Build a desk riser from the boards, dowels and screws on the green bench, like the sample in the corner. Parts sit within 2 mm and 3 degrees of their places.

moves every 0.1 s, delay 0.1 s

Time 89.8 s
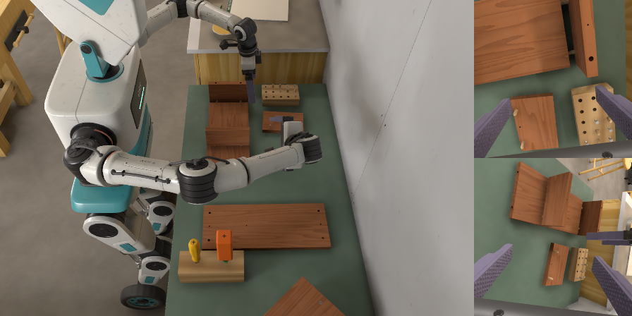C552 R524741458475567569499428569121e475683378 L516766538513599500505499600128e451702585

L539534473499502491500
L528533480499502493500
L519525487500502495500
L510514494
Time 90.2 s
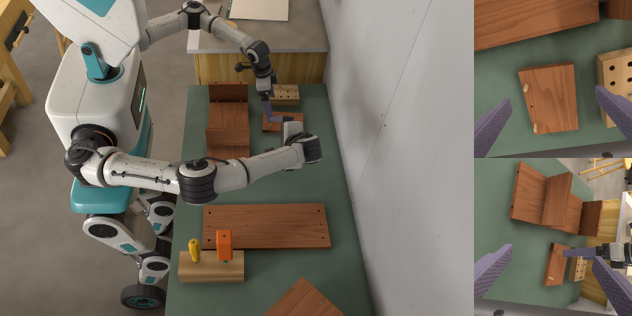C552 R524741458475567569499428569121e475683378 L530778528522597498508500600128e457707578

hold
L500501501
hold
hold
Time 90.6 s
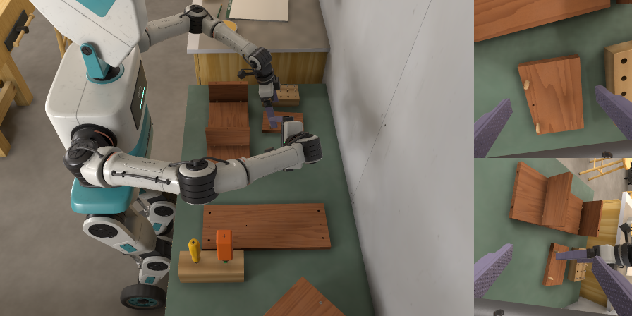C552 R524741458475567569499428569121e475683378 L532782527524597499509499600128e459709576

hold
hold
L500501500
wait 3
L500513500499499500500
